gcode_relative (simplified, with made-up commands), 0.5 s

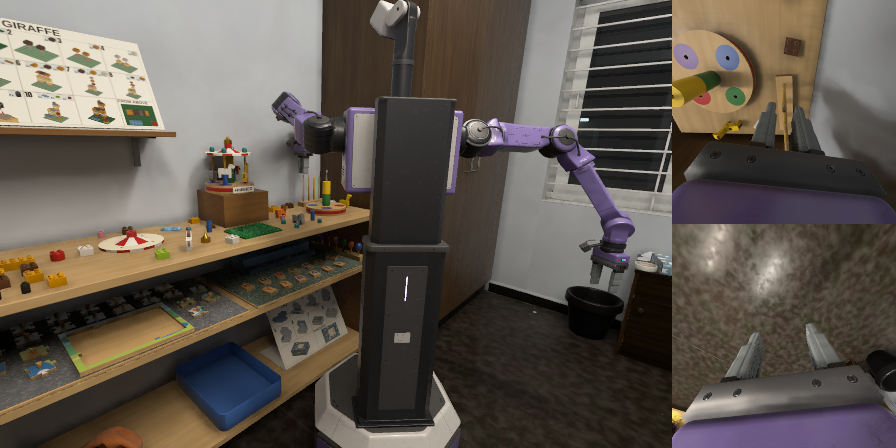R -15 -729 652, 0 0 -100, 100 7 0, 60. L 644 310 953, 0 0 -100, 82 58 -1, 24. Base. Camera -1057 263 1120, 97 -7 -24, -6 -100 3

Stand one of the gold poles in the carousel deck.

T2 G91 G1 X-0.2 Y0.1 Z-36.5
